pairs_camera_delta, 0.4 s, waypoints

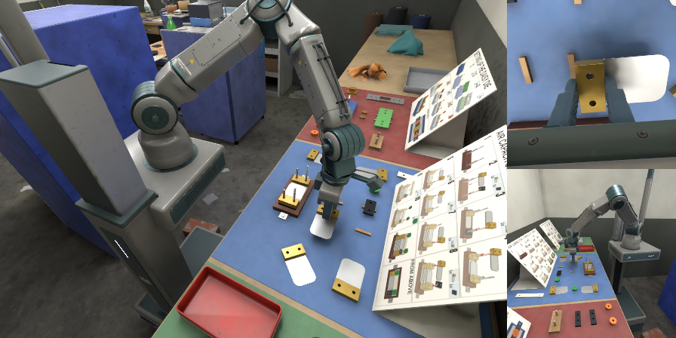R 204 113 672, 6 76 65, -47 60 -65, 28. Base. Camera 588, -5 -75 -66

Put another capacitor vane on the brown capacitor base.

position x=-48 y=-144 z=+42 rotation rx=-3.0 ry=+1.4 rz=-0.1 grip=-13 | base forward=+0 left=+0 turn_left=+0.0
